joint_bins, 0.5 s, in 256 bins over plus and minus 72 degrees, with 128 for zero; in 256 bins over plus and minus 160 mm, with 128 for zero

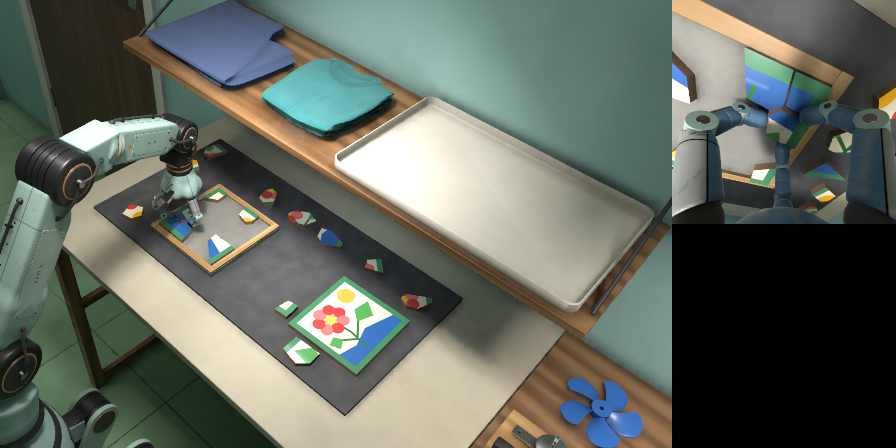R joints -14 16 86 -4 64 -68, 520 120 31, 0 0 -100, 12 99 0, 40, tips 0 -27 132, 26 12 132, -25 12 132. Torso joints 13. Base. Camera -189 -897 1178, 57 44 -69, 66 -74 7

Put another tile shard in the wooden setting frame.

128 128 127 128 129 128 87 128 122 130 142 132 135 115 131 133 128 128 128 128
